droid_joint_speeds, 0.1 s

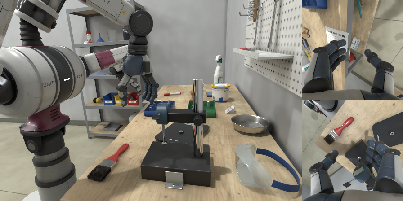R joints 155 -4 33 96 -7 -63 -15, 452 -15 220, -13 5 -99, 63 78 -4, 73, tips 0 -47 145, 23 44 146, 0 44 146, -23 44 146. L joints 110 41 -80 109 -79 96 31, 195 671 49, 55 0 -83, -83 -3 -55, 48, tips 0 40 145, 23 -25 147, 0 -25 147, -23 -25 147. Torso joints 221. Camera 663 -597 387, -26 93 -27, 97 25 -7

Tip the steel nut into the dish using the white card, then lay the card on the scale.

[0.02, 0.01, -0.17, 0.27, 0.16, 0.30, 0.35, 0.38, 0.000, 0.000, 0.000, 0.000, 0.000, 0.000, 0.000, 0.000, 0.000, 0.000, 0.000, 0.000, 0.22, 0.39, 0.18, -0.13, 0.05, 0.13, -0.32, 0.74, 0.000, -0.032, 0.000, 0.000, 0.017, 0.000, 0.000, 0.027, 0.001, 0.000, 0.019, 0.001, 0.004]
